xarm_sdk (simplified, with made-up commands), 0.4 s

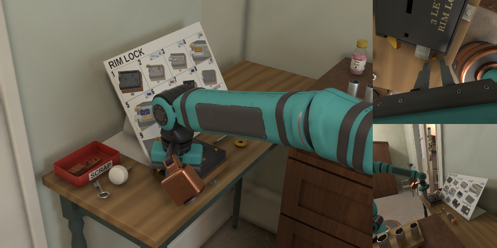R 623 159 35, 4 -3 -100, -50 -86 0, 23. Base. Camera -200 497 725, 79 -35 -50, -40 -92 1
arm.set_servo_cartesian([623.1, 158.7, 35.1, 179.8, -2.8, -30.1])
arm.set_gripper_position(176)
base.move(0.0, 0.0, 0.0)

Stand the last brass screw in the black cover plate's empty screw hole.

arm.set_servo_cartesian([624.1, 157.8, 29.0, 179.8, -2.9, -31.0])
base.move(0.0, -0.2, 0.0)
